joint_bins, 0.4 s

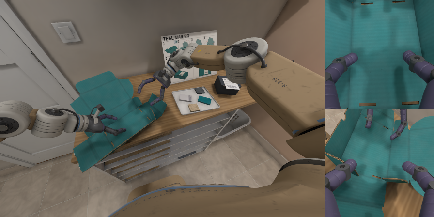R joints 97 13 -123 46 -15 73 125, 495 -54 117, -28 78 -56, 75 54 38, 69, tips 0 -43 146, 0 43 147. L joints 65 42 -66 112 -59 -15 172, 430 100 42, 30 -60 -74, -90 -44 -1, 68, tips 0 43 146, 0 -42 147. Torso joints 466. Base. Camera 100 -22 482, 63 -18 -76, -28 -96 0

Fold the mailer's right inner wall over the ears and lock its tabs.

152 110 130 146 90 107 166 141 128 128 128 128 128 128 115 185 134 157 143 153 113 141 128 128 128 128 128 128 127 128 128 128
